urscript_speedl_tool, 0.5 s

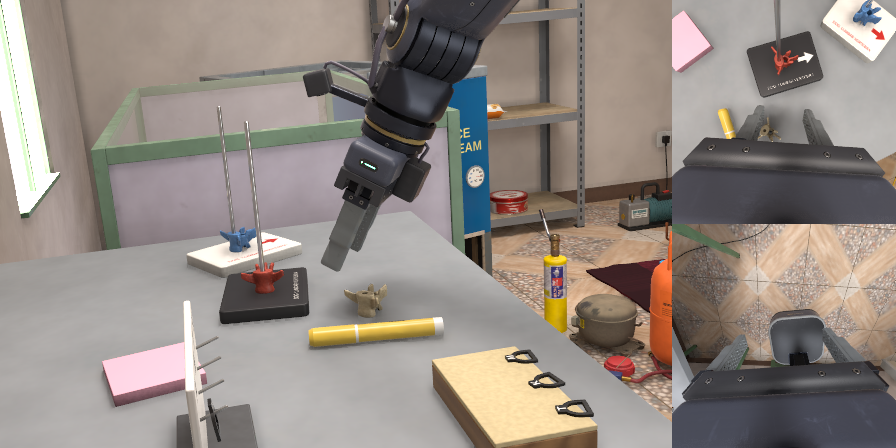R 458 163 820, 0 100 0, 94 0 34, 110. L -10 233 767, -43 89 14, 32 1 95, 56. Camera 294, -2 26 96, 100 8 0

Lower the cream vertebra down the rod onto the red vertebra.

speedl(in_tool([0.000, 0.000, 0.000, 0.00, 0.00, 0.00]), a=5) # right
rq_move(0) # right
speedl(in_tool([-0.074, -0.034, -0.037, -0.34, 0.00, 0.68]), a=5) # left
rq_move(125) # left
